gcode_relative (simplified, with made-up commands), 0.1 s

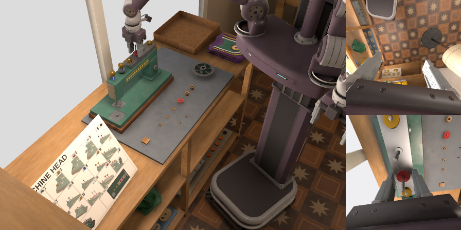R 432 -509 263, 0 -1 -100, -35 94 -1, 40. L 294 358 432, 0 0 -100, 0 100 0, 94. Base. Camera 1072 623 1230, -41 -55 -73, -80 60 -1

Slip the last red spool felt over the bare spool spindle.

T1 G91 G1 X-0.2 Y0.2 Z7.8
